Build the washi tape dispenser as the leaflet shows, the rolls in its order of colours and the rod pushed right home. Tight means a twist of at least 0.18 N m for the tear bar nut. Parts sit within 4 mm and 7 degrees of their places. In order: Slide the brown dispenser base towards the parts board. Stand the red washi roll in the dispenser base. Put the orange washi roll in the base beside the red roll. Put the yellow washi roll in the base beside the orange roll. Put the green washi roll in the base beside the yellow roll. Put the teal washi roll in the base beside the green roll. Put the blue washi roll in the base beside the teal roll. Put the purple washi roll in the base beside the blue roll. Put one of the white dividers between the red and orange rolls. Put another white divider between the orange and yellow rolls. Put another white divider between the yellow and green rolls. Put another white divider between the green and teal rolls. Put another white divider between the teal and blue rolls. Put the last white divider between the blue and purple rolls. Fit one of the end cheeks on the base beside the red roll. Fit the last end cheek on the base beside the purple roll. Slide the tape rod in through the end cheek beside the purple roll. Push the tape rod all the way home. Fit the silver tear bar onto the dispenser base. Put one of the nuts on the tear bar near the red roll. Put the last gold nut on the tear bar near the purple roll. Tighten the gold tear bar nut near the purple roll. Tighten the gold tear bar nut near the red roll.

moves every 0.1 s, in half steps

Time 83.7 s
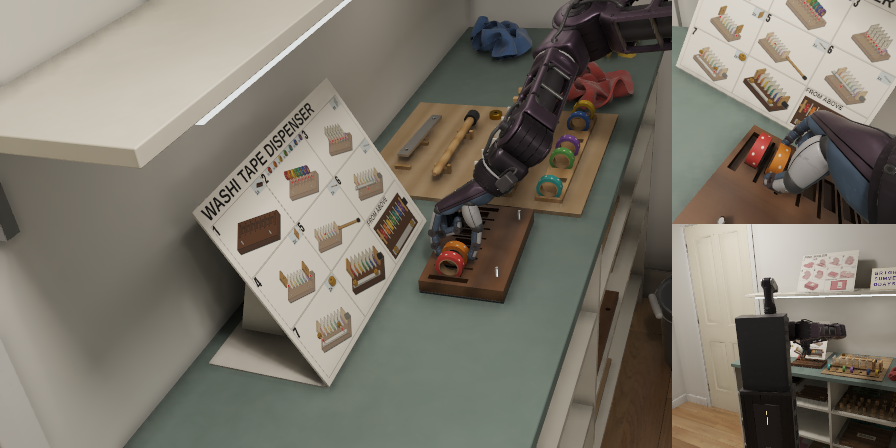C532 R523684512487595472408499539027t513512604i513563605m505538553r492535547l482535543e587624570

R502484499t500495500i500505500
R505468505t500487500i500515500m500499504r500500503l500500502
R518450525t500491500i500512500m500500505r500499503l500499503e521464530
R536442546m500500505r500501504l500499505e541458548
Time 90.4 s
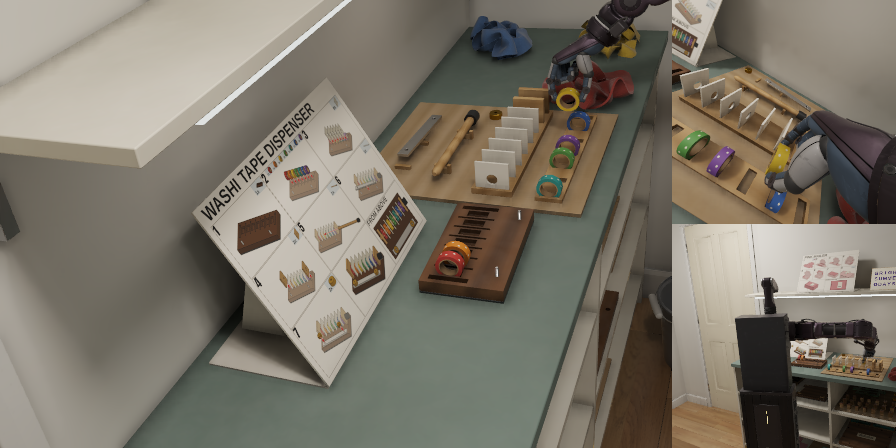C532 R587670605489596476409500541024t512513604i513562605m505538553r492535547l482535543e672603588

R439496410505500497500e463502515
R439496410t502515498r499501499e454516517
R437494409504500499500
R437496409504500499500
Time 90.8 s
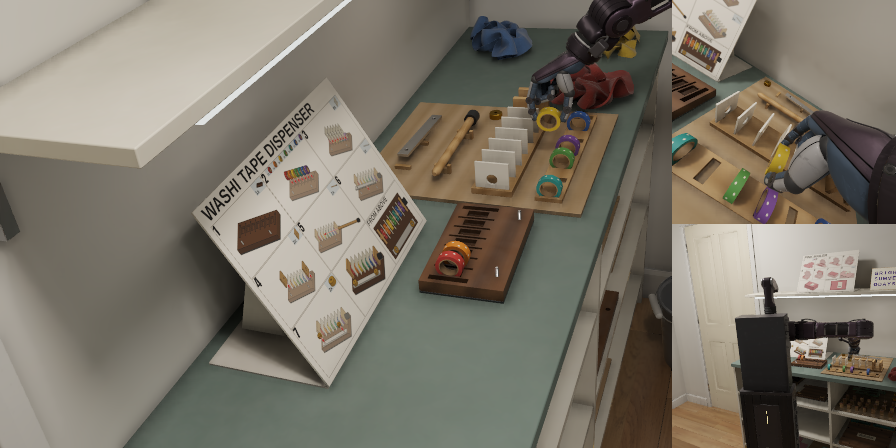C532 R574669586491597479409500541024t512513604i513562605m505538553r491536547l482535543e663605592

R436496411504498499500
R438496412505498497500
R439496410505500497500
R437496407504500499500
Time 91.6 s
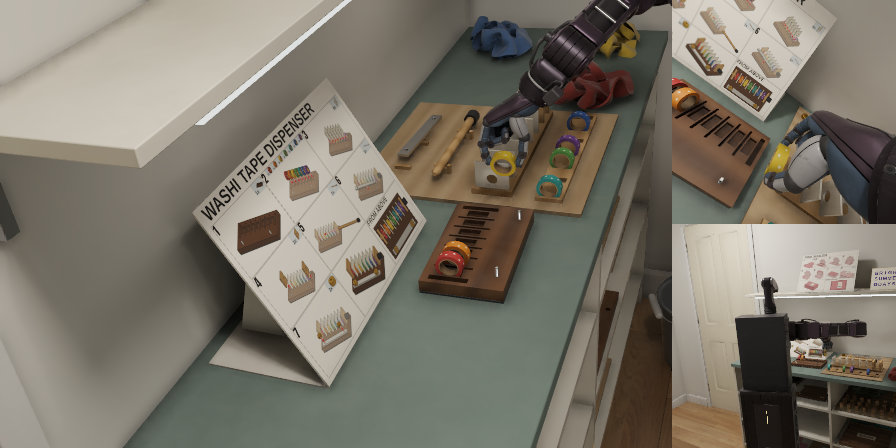C532 R547668547494599486408500539024t513513604i513562605m505538553r491536547l482535543e619614591

R439496410504500499500e388506453
R439496410506498500500e391494443
R440500410507498498500e392480431
R444510413507498498500e403470428
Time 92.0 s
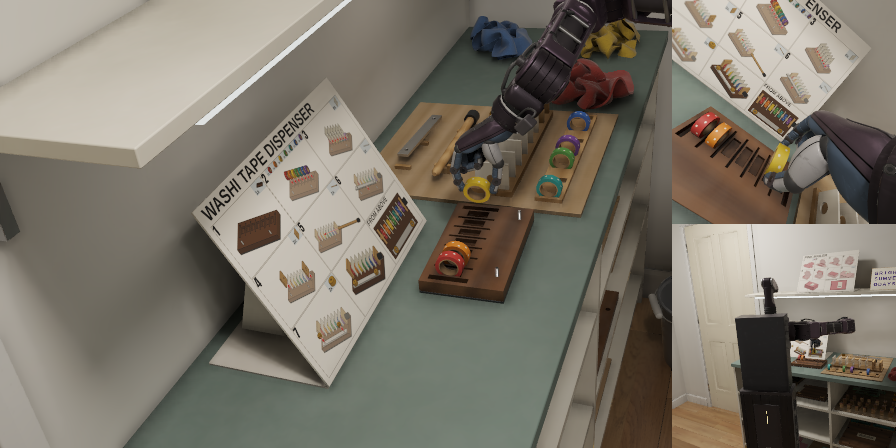C532 R533668528496599491408500539024t513513604i513562605m505538553r491536547l482535543e595613579

R454536428e421474430
R469562451e446496445
R486560476500500500500
R496540491
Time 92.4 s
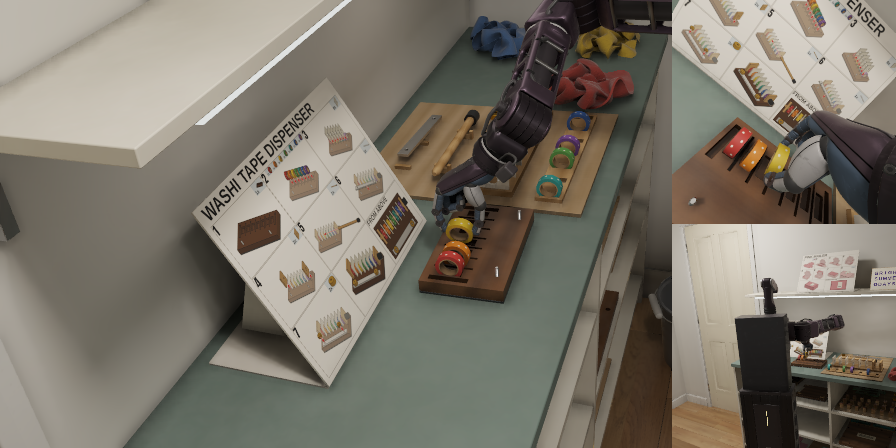C532 R525678517497600493408500538024t513513604i513562605m505538553r491536547l482535543e582612567

R503520497
R502508499
hold
hold
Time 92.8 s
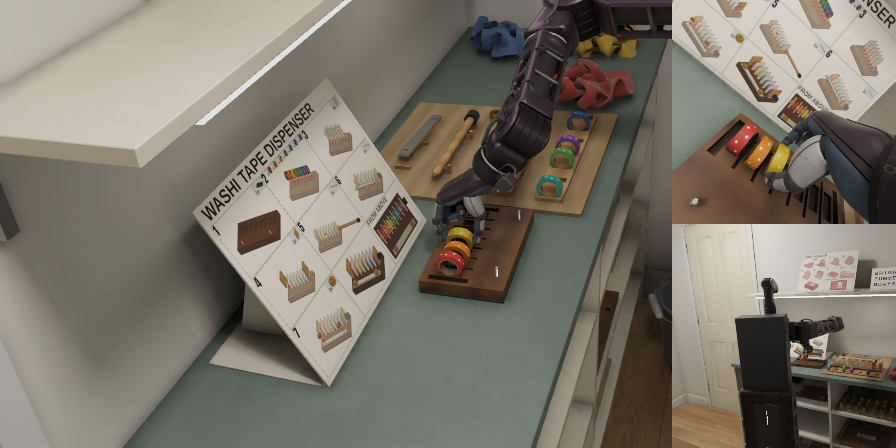C532 R525681517497600493408500538024t513513604i513562605m505538553r491536547l482535543e582614566

R502498499
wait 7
R502498499
hold
R502498499
hold
hold
R500500500495500503500
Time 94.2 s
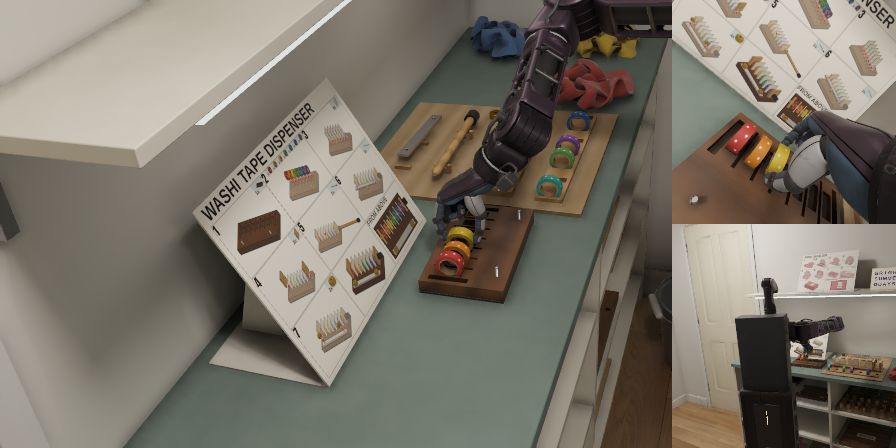C532 R526681517496600492408500538024t513513604i513562605m505538553r491536547l482535543e582613567

R498500501490502506500
R499504498491502504500
R500506494
R498506493498498501500
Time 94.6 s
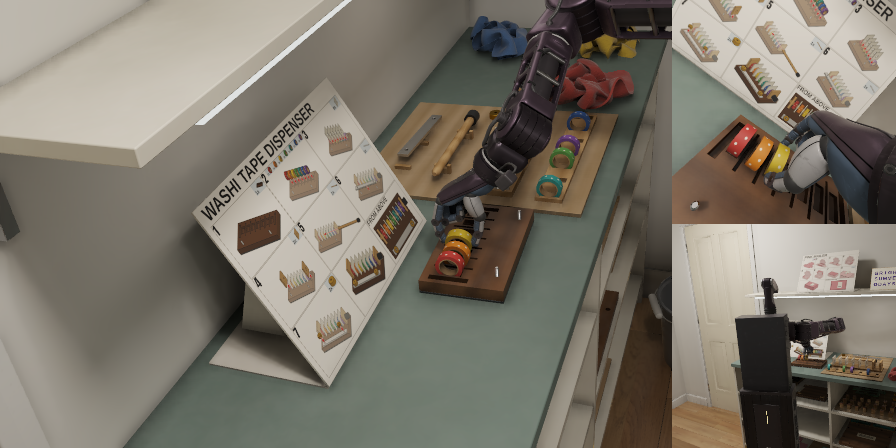C532 R525682517494599487408500539024t513513604i513562605m505538553r491536547l482535543e583615568

R500506494495498503500
R504506501486500507500
R507506506477500511500
R506508510472500511500
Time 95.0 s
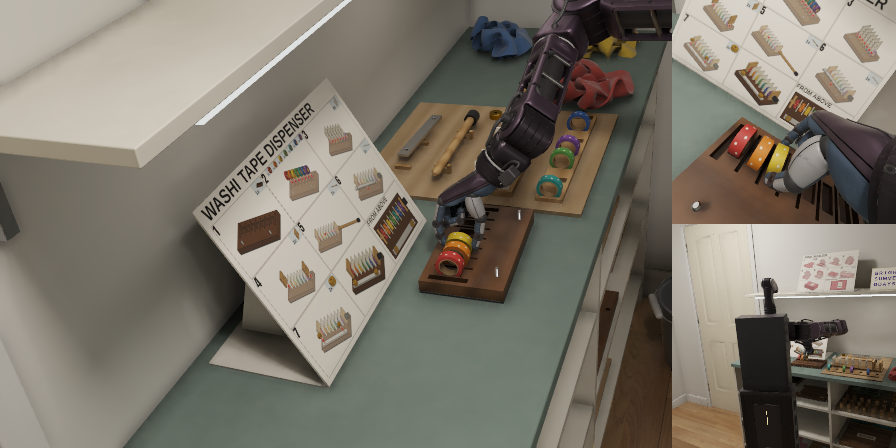C532 R525683517489596475408499538024t513513604i513562605m505538553r491536547l482535543e587618572

R506508508475500510500t502516497
R503504503486500507500
hold
hold
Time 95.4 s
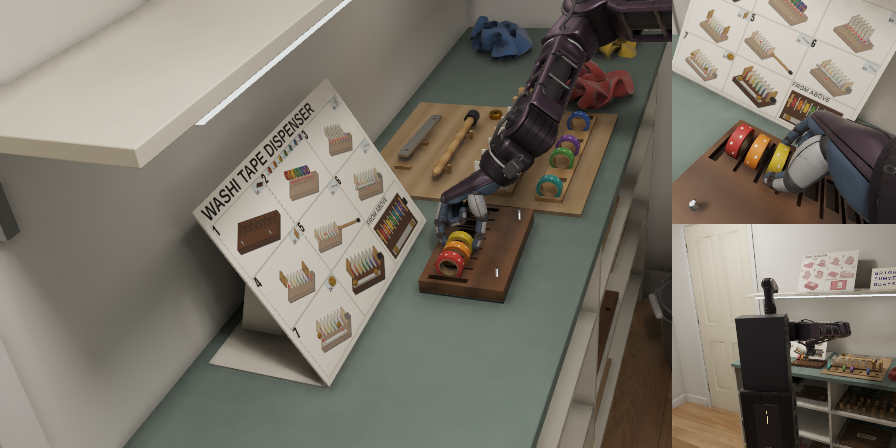C532 R525684518485593466408499539024t513513604i513562605m505538553r491536547l482535543e592621575

hold
hold
Rt501513498i501487497
R500500498t500506499i500495499
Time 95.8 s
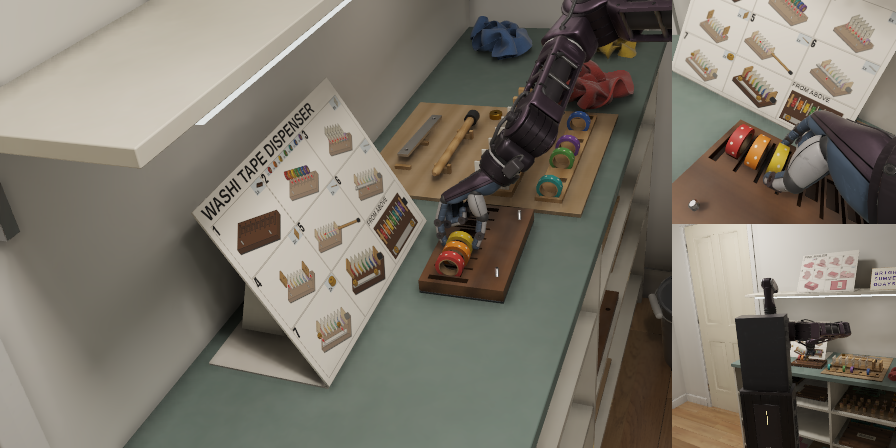C532 R525684518485593466408499539024t513513604i513562605m505538553r491536547l482535543e592621576

Rt500499500i500501500
R500498498t500497500i500503500
R502484499t500495500i500504500e500484502
R507466504t500487500i501515500m500499503r500500502l500500502
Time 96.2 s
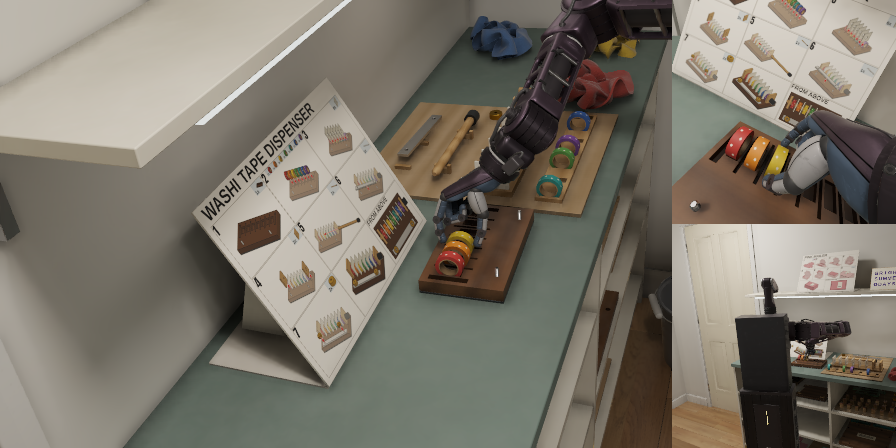C532 R526682518485593466408499539031t513509604i512566605m505538553r491536547l482535543e592619576

R523450522t500491500i501513500m500500505r500499503l500499503
R542444544500500498500i500508500m500500505r500498506l501497504
R560460565500502498500m500500505r500499503l501498504
R571484576502502499500m500499504r500500502l500500503
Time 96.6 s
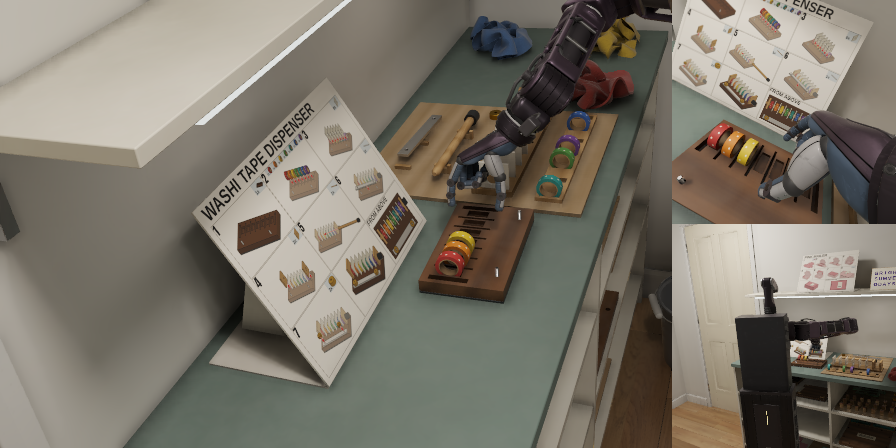C532 R536673530485593467408500540044t513501604i513577605m505537559r491534552l482533548e602613584

R573496579m500499504r500500502l500500502e599484548
R575498579502500499500t499501500
R573498579502502499500r500500502l501500501
R575498579502502499500r500500502
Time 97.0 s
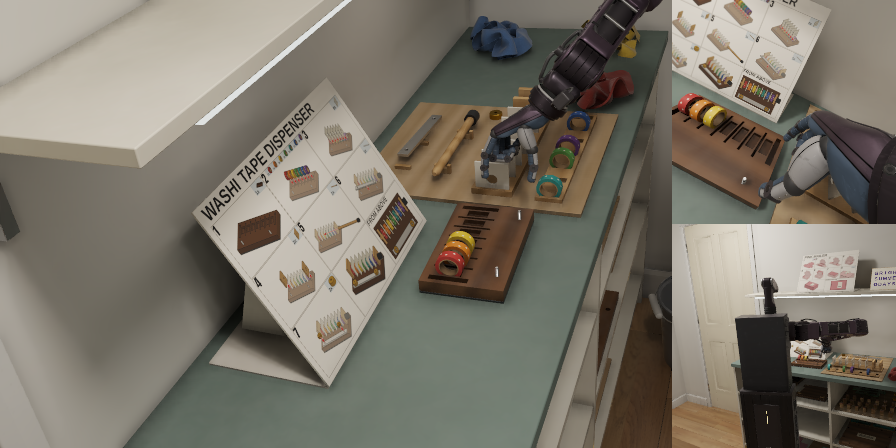C532 R552672548485594469409499541043t512501604i513577605m505536562r491534554l482533549e626611593

R573498579502502499500l500500501
R573498579
R572500581503500497500
R573500579503502497500
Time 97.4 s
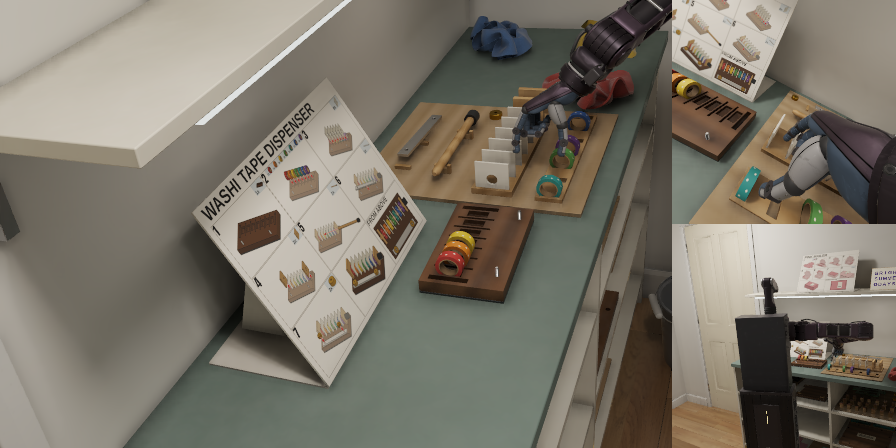C532 R568672565486594470409500541043t512502604i513577605m505536563r491534555l482533550e652610594

R569500576
R563502570502502499500e585492476
R543514548
R521524522
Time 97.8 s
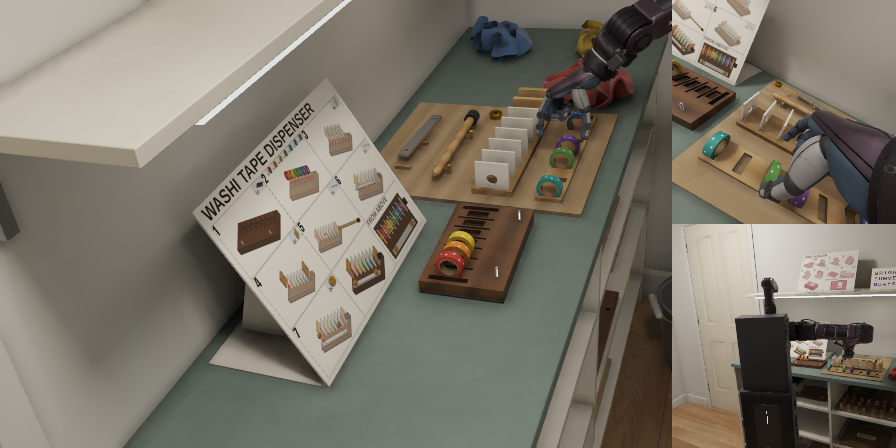C532 R580674578486595471409500542043t512502604i513577605m505536563r491534555l482533550e669608590

R504518507
hold
hold
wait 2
R499500498
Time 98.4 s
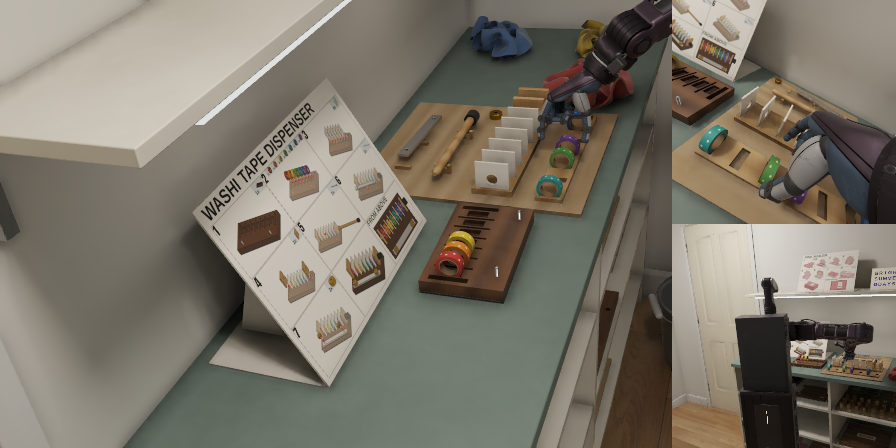C532 R580675579487595471409500542043t512502604i513577605m505536563r491534555l482533550e669608590

R497502497
hold
hold
hold
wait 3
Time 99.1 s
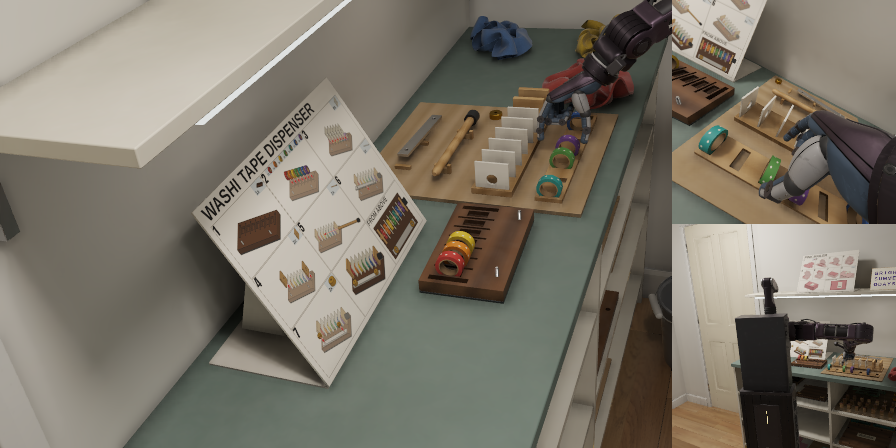C532 R580676579487595471409500542043t512502604i513577605m505536563r491534555l482533550e668608590

R499508498t500512500i500489500
R499520498
R498536500t500511500i500490500
R498544500t500508500i500495500
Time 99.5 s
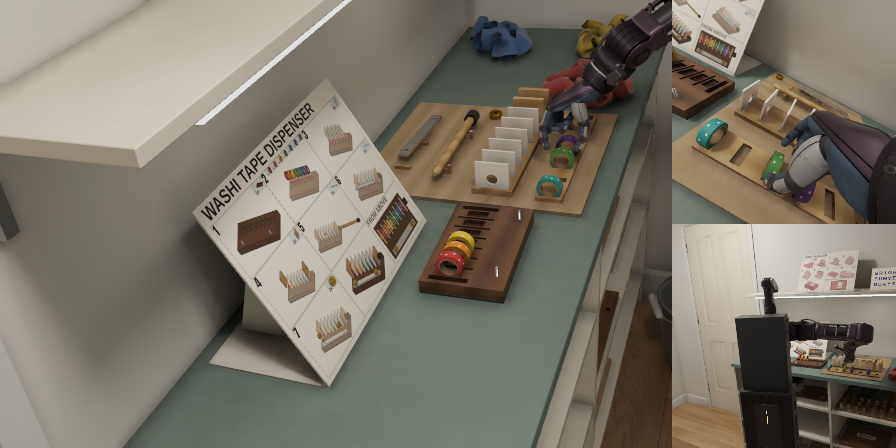C532 R579681579487595471409500542025t512513605i513566606m505536563r491534555l482533550e666609591

R499538498t500502500i500495500
R499526498t500501500i500496500
Rt500502499i500496499
R500506500t501509498i501490498m500500498r500500499l501500498
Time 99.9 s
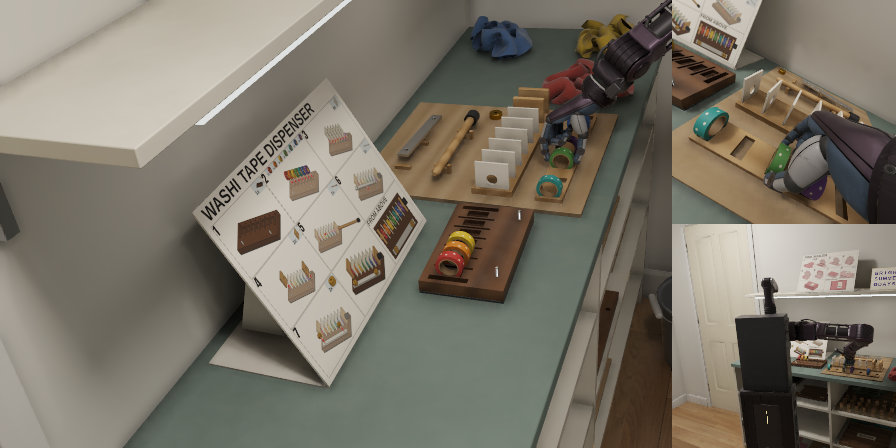C532 R579686579487595471409500542025t513513604i512563605m505536562r491534555l482533550e663610592

Rt501512498i501489498m500500497r500500497
Rt500513498i501488498
Rt500514498i502487498m500500497l501500498
R499500498t500515498i502486498m500500497r500500498
